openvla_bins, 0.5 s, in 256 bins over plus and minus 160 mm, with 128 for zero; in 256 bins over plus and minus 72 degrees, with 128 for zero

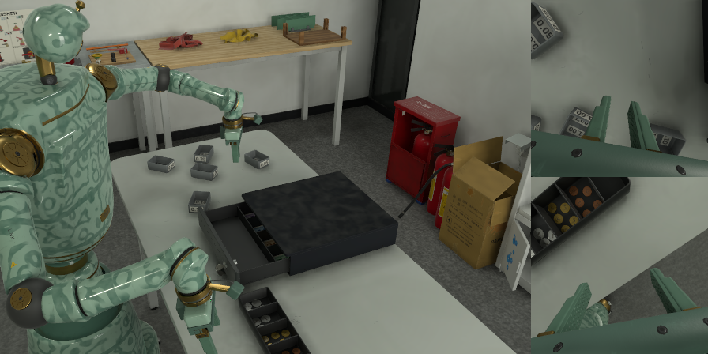R -109 334 1055, 21 84 51, 5 51 -86, 80. L -101 -71 1757, 5 84 53, -6 54 -84, 24. Base. Camera 1713, 0 -86 -51

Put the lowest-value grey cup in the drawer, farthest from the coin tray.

128 128 128 128 128 128 184 160 117 180 129 103 105 57 128 128 128
